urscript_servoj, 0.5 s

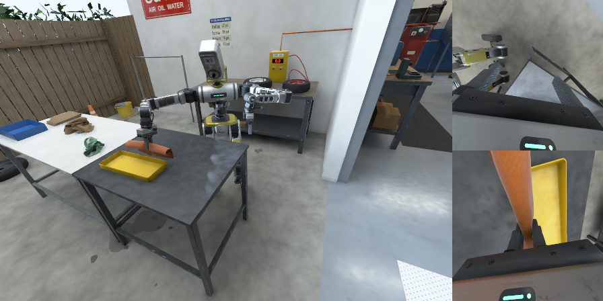R joints 85 71 -77 89 -102 89 -44, 486 -457 133, 21 -11 -97, 84 -48 24, 17. L joints 84 54 -76 126 92 -99 -28, 349 188 122, 0 0 -100, 99 -17 0, 110. Torso joints 345. Base. Camera 1498 -20 701, -84 2 -54, 7 99 -7
servoj([1.4855, 1.2462, -1.3375, 1.5526, -1.7745, 1.5504, -0.7643]) # right
rq_move(216) # right
servoj([1.4635, 0.9449, -1.3261, 2.2008, 1.6099, -1.7340, -0.4868]) # left
rq_move(0) # left
set_torso([0.345])
set_base([0.000, 0.000, 0.0000])

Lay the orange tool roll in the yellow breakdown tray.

servoj([1.4957, 1.1840, -1.3039, 1.1350, -1.8162, 1.4415, -1.1396]) # right
rq_move(234) # right
servoj([1.4628, 0.9467, -1.3260, 2.2019, 1.6099, -1.7329, -0.4876]) # left
set_base([0.000, 0.000, -0.0004])
